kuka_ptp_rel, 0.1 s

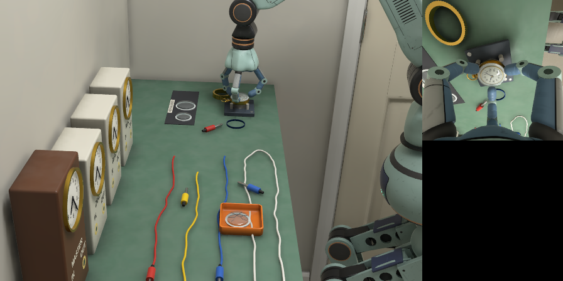R joints -4 15 102 -1 53 -146, 456 28 37, 0 0 -100, -87 50 0, 48, tips 0 -34 136, 28 14 133, -27 14 133. Torso joints 152. Base. Camera 138 1488 678, 23 -86 -46, -96 -28 3

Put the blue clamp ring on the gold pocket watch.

PTP_REL {A1 0.00, A2 -0.37, A3 -0.23, A4 0.01, A5 0.60, A6 -0.01}
GRIP(50.8)
SET_thumb({thumb_x 0.0, thumb_y 1.3, thumb_z -2.7})
SET_index({index_x 1.0, index_y 1.3, index_z 2.1})
SET_middle({middle_x -2.0, middle_y 1.4, middle_z 2.1})
